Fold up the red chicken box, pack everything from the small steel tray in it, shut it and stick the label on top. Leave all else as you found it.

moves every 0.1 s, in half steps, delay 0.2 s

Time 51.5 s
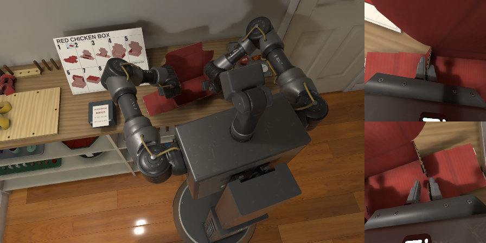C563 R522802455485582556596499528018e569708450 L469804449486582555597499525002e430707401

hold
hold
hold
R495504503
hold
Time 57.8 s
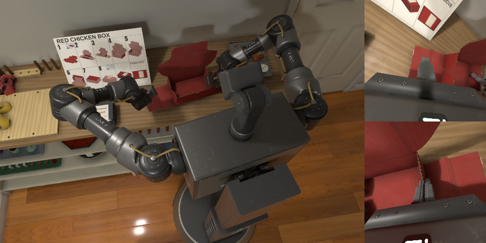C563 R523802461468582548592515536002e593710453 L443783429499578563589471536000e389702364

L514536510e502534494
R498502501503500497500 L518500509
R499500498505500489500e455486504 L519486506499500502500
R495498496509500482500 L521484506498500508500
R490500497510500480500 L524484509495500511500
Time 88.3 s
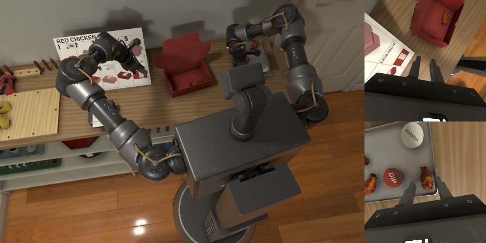C563 R571803473531595505517499402050e592697453 L444766450544589515549491413024e404680379

hold
R502506501500500500460
R502506501500500500460
R501506502502500501460
R501506502502500501465
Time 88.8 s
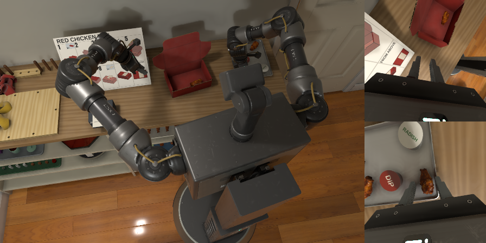C563 R572805473531595505517499401039e593699453 L444766450544589515549491413024e404680379

hold
hold
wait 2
R501470502499494502500
R501434502497486503500
R498422501496476505500
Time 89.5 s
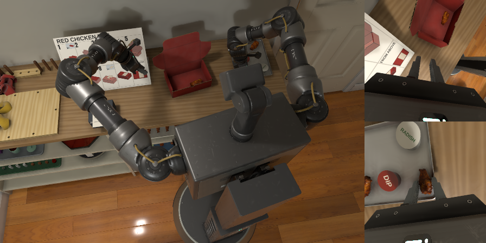C563 R572805473531595505518500402033e594698453 L444766450544589515549491413024e404680379

R496434499494466505500
R486444498494462505500
R475452499496462505500e507454492
R462466501496460505500
R452478501496460505500
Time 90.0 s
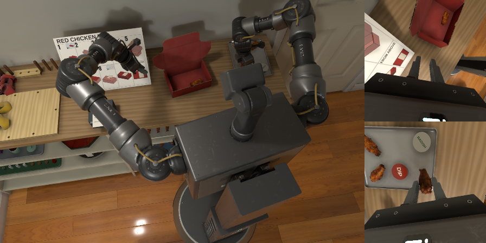C563 R570788474525596509543498410033e599684451 L444766450544589515549491413024e404680379

R445488496496462505500
R443494496496462505500
R440498497499460504500
R440500499501460504500
R442500498501460504500e479514502
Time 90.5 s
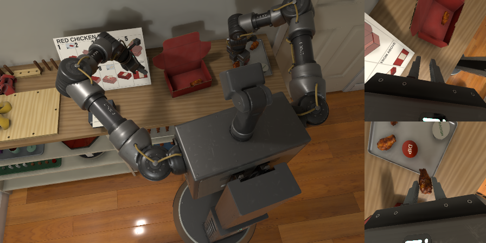C563 R558783473517598514571498430033e593681451 L444766450544589515549491413024e404680379

R442500498501460504500
R442502498501462502500
R442500498501462502500
R440500497504460501500
R442498498504460501500
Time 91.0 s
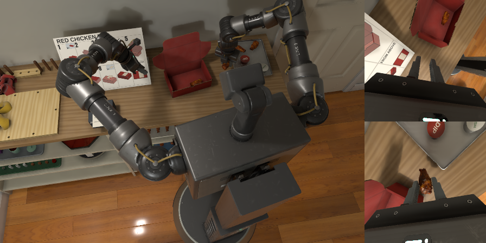C563 R542784473508598519591500459033e586683451 L444766451544589515549491413024e404680379

R443500496504462501500
R442500498504462501500
R442500498506460502500
R442500498506460500500
R442502498508462500500e463494491
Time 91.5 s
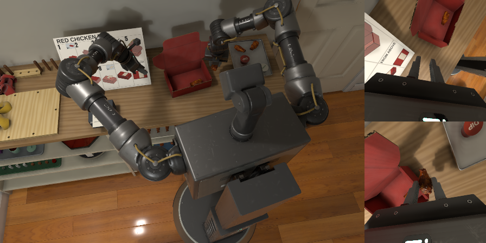C563 R527784472500597523600501494033e577683450 L444766450544589515549491413024e404680379

R442504498508462500500e459502492
R442514500508462500500e471522498
R448532501506466500500e470546502
R458566507504480499500
R472590511e470586502
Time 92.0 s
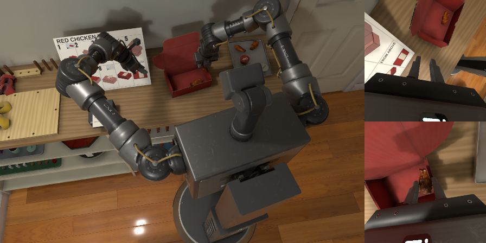C563 R514785472492596528597500525033e570684448 L444766450544589515549491413024e404680379

R485590510e485588502
R495568509
R501536504
R502512501
hold
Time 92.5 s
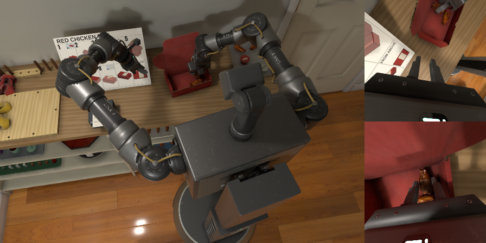C563 R507804474490595529594499533033e564703449 L444767451544589515549491413024e404681379

hold
hold
R502504499498498499514
R502504499500498500508
hold
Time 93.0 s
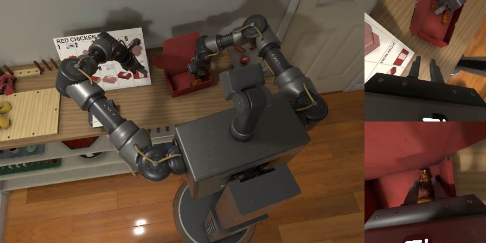C563 R507805474490595529594500533033e564704449 L444766450544589515549491413024e404680379

R500502500
R500474500
R500428500
R512396495500502500500
R535394487498506499500
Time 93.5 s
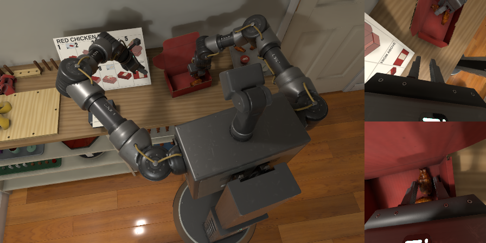C563 R507804474490595529594500534041e564703449 L444766451544589515549491413024e404680379

R567420490498512499509
R598452501496522499500e581454509
R618480511496528499500
R622492517496530499500
R620498525496532499500
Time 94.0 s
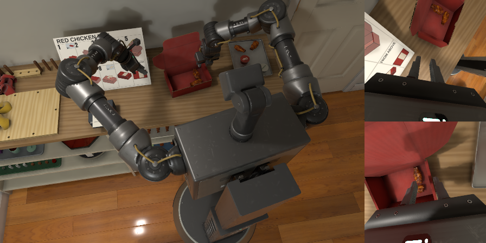C563 R522782473493595529597500523050e583685451 L444766450544589515548491413024e404680379

R614498537496532499500
R603498553499530498500e570498497
R595500567501530498500e556498495
R590502578501530498500
R588502584501530498500
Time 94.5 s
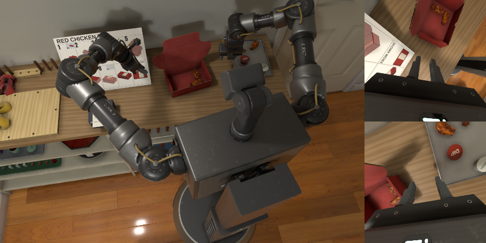C563 R551781483501596528600500496050e603685451 L444766450544589515549491413024e404680379

R587500586500532500500
R584500583502530501500e523524500
R585502581502530499500e512532503
R585504581503530497500e497526503
R578520577505530497500
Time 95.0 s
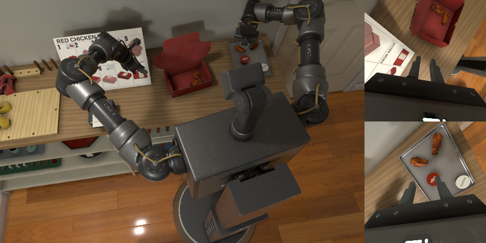C563 R574782505509596527595500469050e610690451 L444766450544589515549491413024e404680379

R563550564504530499500
R542556541504524499500
R520532518
R503508505
hold
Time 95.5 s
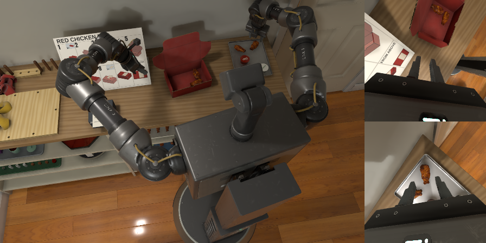C563 R590790520517595526585500447050e605700453 L444766451544589515549491413024e404680379

hold
hold
hold
hold
R500500500
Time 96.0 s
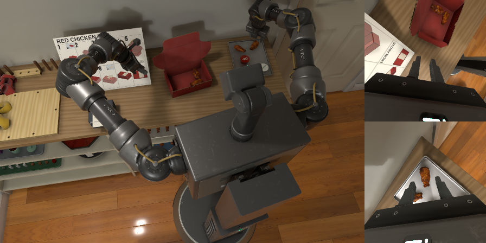C563 R590790520517595526585500447050e605700453 L444766450544589515549491413024e404680379

hold
hold
hold
R498528499500510500500
R499556502500520500500
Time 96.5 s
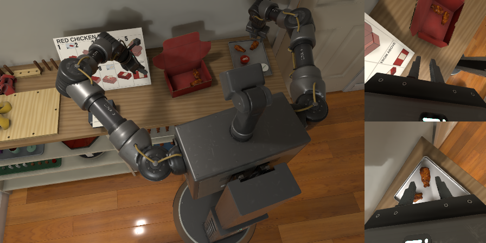C563 R590791521517595526585500447050e605700453 L444766450544589515549491413024e404680379

R504568507
R507558512500506500500
R508542509
R507524506
R501508502
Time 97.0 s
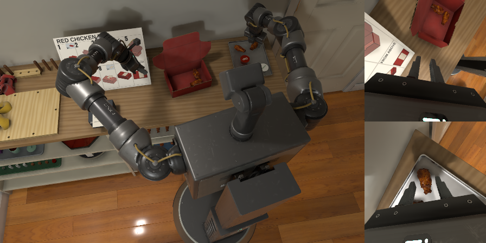C563 R591804522519595524579499439050e597711453 L444766451544589515549491413024e404680379

R500502500
hold
R500500500500500500460
R500500500500500500460
R500500500500500500460
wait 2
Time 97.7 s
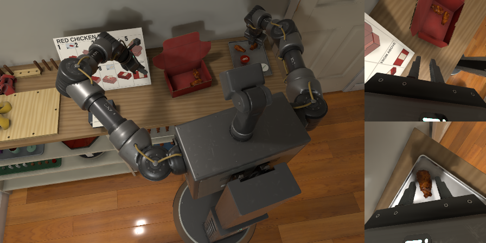C563 R591806523519595524579500439050e595714453 L444766450544589515549491413024e404680379

hold
R501498498500500500460
R501498498500500500465
hold
R500500500
hold
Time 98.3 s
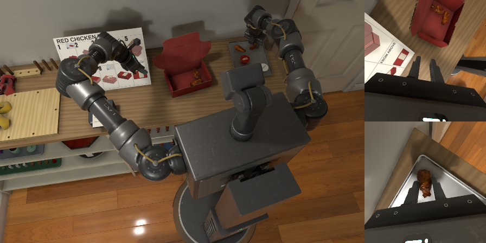C563 R591806523519595524579500439033e596714453 L444766450544589515549491413024e404680379

hold
hold
hold
R501498498
hold
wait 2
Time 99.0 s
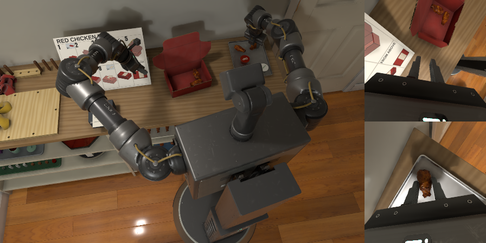C563 R591806523519595524579500439033e596714453 L444766450544589515549491413024e404680379

R500452500500496500500
R497408497500490500500
R486386485498484501500
R470404466496478501500
R447436447496474501500e536434492
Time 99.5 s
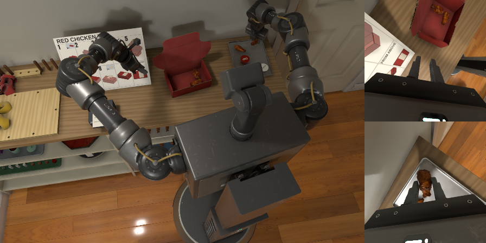C563 R590791522517595525583500444033e603702453 L444766451544589515548491413024e404680379

R429470429496472501500e528452491
R419490420498472501500
R418496418498474501500
R416496415498474501500
R416498415498474501500
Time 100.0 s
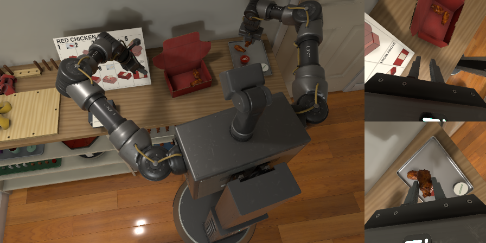C563 R575782506511596527593499464033e609691451 L444766451544589515548491413024e404681379

R414498415498472501500
R414498417498472501500e462486503
R412498422498472499500
R407498427500472500500
R398500441499474502500
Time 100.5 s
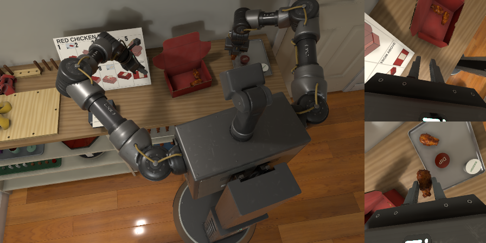C563 R551781483504596527599499489033e601688452 L444766450544589515548491413024e404680379

R390504457499474502500
R388506469502474501500
R386506475502472501500
R381506478502472501500e402506486
R383506480504474501500e406504481
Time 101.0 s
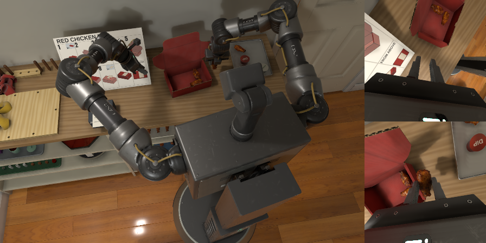C563 R526782472497596528599500511033e585689452 L444766451544589515549491413024e404680379

R389518480504474501500
R400536485504478501500
R426568495502486501500
R458592507
R485592510501498502500
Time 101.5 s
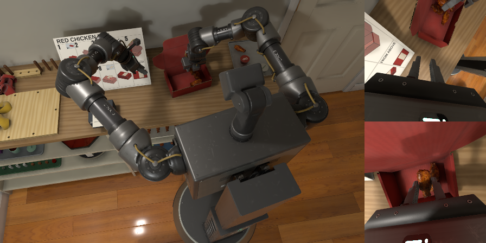C563 R497790468491595529594499533033e557696446 L444766450544589515549491413024e404680379

R497574510
R504542507
hold
hold
hold
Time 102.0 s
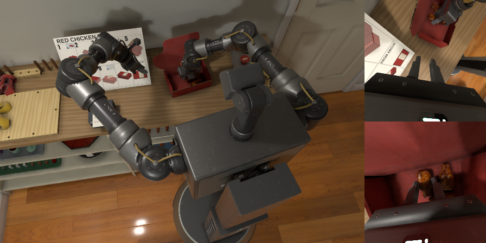C563 R494806470490595529594500534033e554708445 L444766451544589515549491413024e404680379

hold
hold
R500500500500500500514
R500500500500500500508
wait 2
R501492498
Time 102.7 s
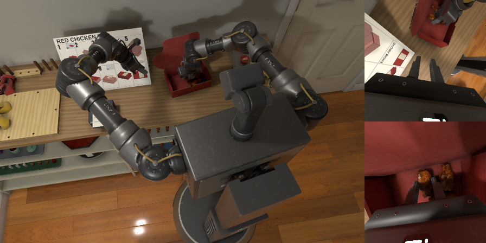C563 R494806470490595529594500534040e554708445 L444766450544589515549491413024e404680379

R500452500
R504408499e513428506
R523390494
R547404489499496498515
R580436498498490499500
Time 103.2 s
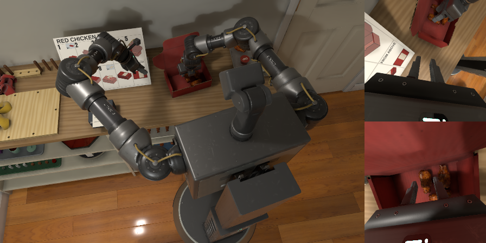C563 R495793470489595529594500534041e557696446 L444766451544589515548491413024e404680379

R604468509498484499500
R615490519498482499500
R617496522498482499500
R615498521498482499500e619488508
R612496522498482499500
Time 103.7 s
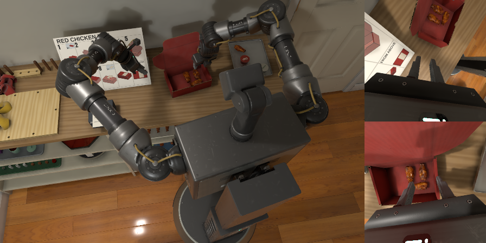C563 R518782471487595528590500544056e584688452 L444766451544589515548491413024e404680379

R606496535498482499500
R600500550498482499500
R590504570500482500500
R575504584500482500500
R567504592500482500500
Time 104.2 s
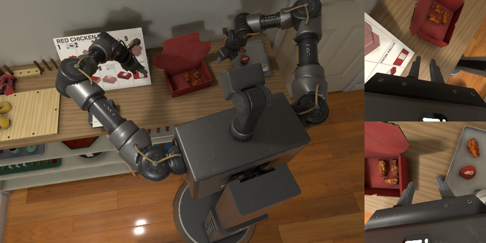C563 R545781481483596524581500558056e612688450 L444766450544589515549491413024e404680379

R562504595500482500500e516504496
R564506596502482501500
R560510595502482501500
R554536580502482501500e487548509
R539560559502484501500e478560510
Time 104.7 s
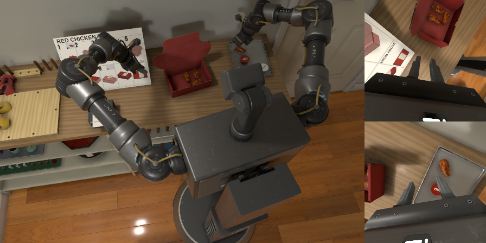C563 R562783505479595521571500571056e616691450 L444766450544589515549491413024e404680379

R522550531502490501500e488544507
R507520512
hold
hold
hold
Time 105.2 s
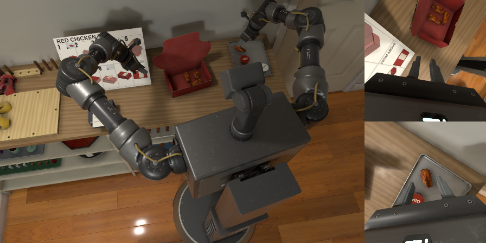C563 R570792516476595519563500577056e613699451 L444767451544589515549491413024e404680379

hold
hold
R498502501
hold
hold
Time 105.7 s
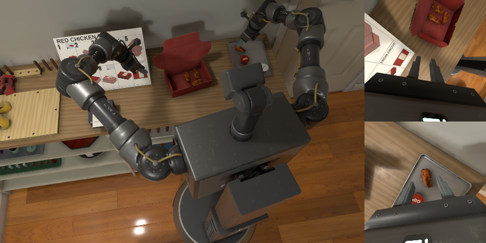C563 R570792516476595520564500577056e613699451 L444766451544589515549491413024e404680379

hold
hold
R504528499500490500500
R506556500500482500500
R501568504500486500500
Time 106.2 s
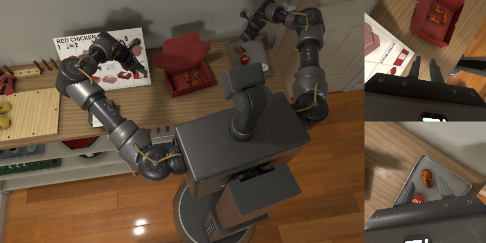C563 R569792516476595520563500578056e613699451 L444766450544589515549491413024e404680379

R491560508
R490544507
R493524504
hold
hold
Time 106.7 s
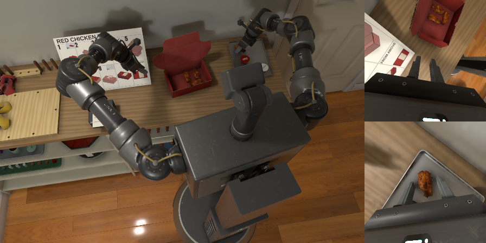C563 R568807517475595517557500582056e606710452 L444766451544589515549491413024e404680379

hold
R500500500500500500460
R498500499500500500460
R498500499500500500460
R500500500500500500460
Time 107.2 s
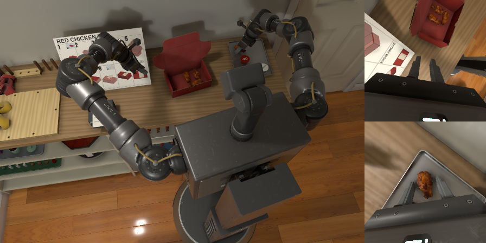C563 R568807517475595518557500582040e606711452 L444766451544589515549491413024e404680379

hold
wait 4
R501498498
hold
hold
hold
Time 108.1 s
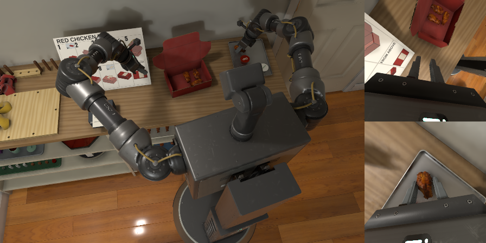C563 R568807517475595518557500582039e607710452 L444766450544589515549491413024e404680379

R500452500500502500500
R499408498501506498500
R492388485501514498500
R479402465498518499500
R464432439498520499500
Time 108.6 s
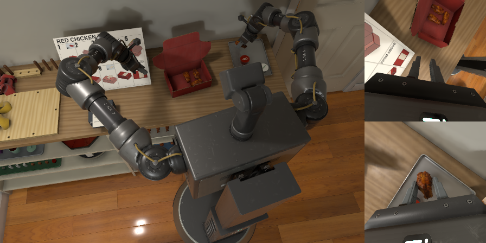C563 R568793516476595519561499579039e611700452 L444766451544589515548491413024e404680379

R451466419498520499500
R442486406498520499500
R441492402498520499500
R439492401498520499500e485484502
R436492404498520499500
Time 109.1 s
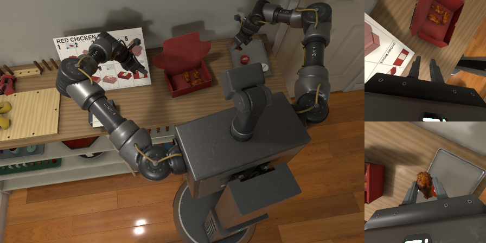C563 R556783496481595523574499567039e617692450 L444766451544589515548491413024e404680379

R428494412498520499500
R417498426500520500500
R403502447500520500500
R394506465500520500500
R390506476500520500500e377504502
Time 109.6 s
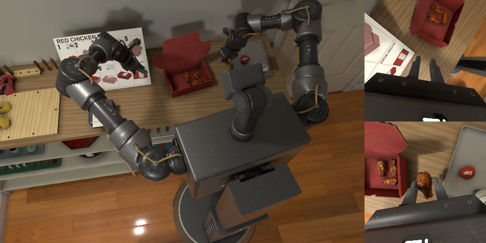C563 R539781476484595525584499554039e607690452 L444766450544589515549491413024e404680379

R389508480502520501500e377502493
R392514483502520501500
R398528487502520501500
R422556496502514501500
R447580503
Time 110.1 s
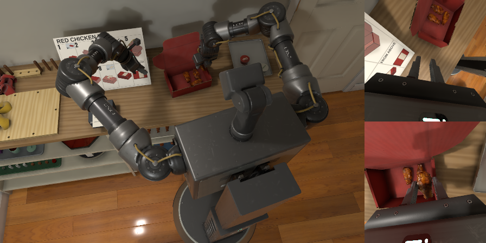C563 R508785470490595528593499536039e570694450 L444766450544589515549491413024e404680379

R476582510
R493564510
R502534507
hold
hold
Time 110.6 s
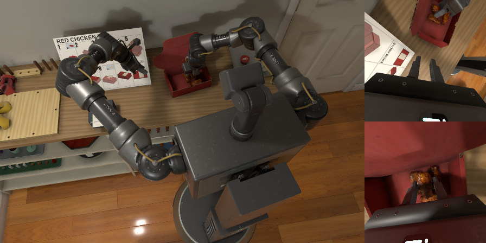C563 R501802472491595529594499534039e560707447 L444766451544589515549491413024e404680379

hold
R500500500
R500500500500500500514
R500500500500500500508
hold
